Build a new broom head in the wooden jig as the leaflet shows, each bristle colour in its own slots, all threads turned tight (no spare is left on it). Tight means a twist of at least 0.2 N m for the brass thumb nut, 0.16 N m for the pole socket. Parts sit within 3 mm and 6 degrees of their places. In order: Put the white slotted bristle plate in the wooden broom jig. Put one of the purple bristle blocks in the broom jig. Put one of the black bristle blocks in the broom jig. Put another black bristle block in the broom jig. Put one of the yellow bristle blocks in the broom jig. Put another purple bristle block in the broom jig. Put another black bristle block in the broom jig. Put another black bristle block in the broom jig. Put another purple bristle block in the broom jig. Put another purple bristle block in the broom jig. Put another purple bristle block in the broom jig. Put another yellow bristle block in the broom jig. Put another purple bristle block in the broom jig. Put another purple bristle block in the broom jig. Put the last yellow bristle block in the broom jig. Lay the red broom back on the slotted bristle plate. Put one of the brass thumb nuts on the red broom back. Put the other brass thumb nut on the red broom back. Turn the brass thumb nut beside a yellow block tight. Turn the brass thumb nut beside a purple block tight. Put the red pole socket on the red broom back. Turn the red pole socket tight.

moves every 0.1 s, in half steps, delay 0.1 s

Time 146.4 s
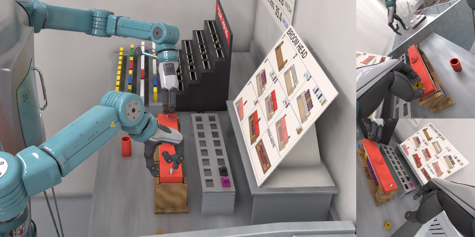C532 R493675480501600500588499548024t515519624i516574626m506543574e423637416 L493691579500600499478501598018t515469624i524436625m506435625e436650647

hold
Rt500496501i500505501m500500505
Rt500487502i501513502m499505523
Rt500477500i504524500m498528544
Rt500474498i505523499m498552545
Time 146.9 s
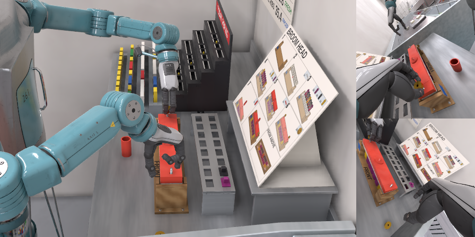C532 R493675480501600500588499548044t515508626i517587627m505548597e423637416 L493691578500600499478501598018t515469624i523436625m506436624e436650647

Rt500480497i506519497m501553528
Ri505510498m502539509
Rm502520500
hold
Rt500502501i501497501m501497500 L500502500
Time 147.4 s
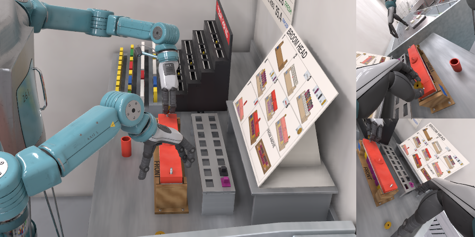C532 R493675480501600500588499548096t515488623i523605625m506605626e423637416 L493691578500600499478501598018t515469624i523436625m506436624e436650647

R499506498500502500500t500507501i500492501m500489500 L500508500
R498512497500504500500t500511501i500488500m500488500 L500516500
R497520495500506500500t500513501m500489500
R499524494500508500500m500488499 L500504500m500505499
R499528494500510500500i500495499m500488500
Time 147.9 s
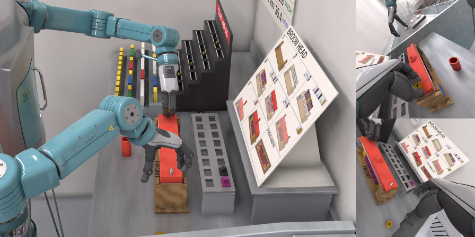C532 R493678480500600500589500545076t515501626i523591626m506592625e422638415 L493694579500600499478500598018t515469624i523436625m506436624e435651647

R498530492500510500500t500503498i500489500m500488500
R498528492500508500500t500507499i500487500m500488500
R496528493500508500500t500510500i500488500m500488500 Li500507498m500506498
R496528493500508500500t500511500i500488500m500495500
R496530493500510500500t500511500i500495500m500495500
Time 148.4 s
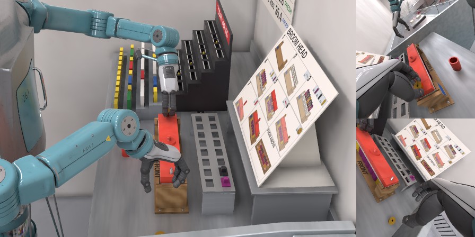C532 R492686477500600500593500537047t515512625i523576625m506573625e420640414 L493694579500600499478501598017t515469624i524436625m506436625e435651647

R499530494500510500500t500510500i500495500
R499530494500508500500t500500499i500499500
R498528492500508500500t500503499i500495499m500496499
R498528492500510500500t500503500i500499500m501500500
R497528495500510500500t500503500m500499500
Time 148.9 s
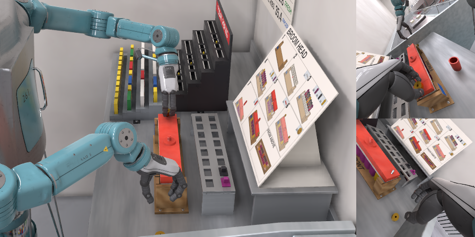C532 R492694475500600500596500529034t515520624i523569625m506569625e419643414 L493694579500600499478501598017t515469624i525437625m506436625e435651647

R497530495500508500500t500506500i500499500m500498500
R498530497500508500500t500499500i500501500m500501500
R498530497498510501500t500504500i500498500m500499500
R499530498498510501500t500500501i500501500m500502500e505506504
R499530498500508500500
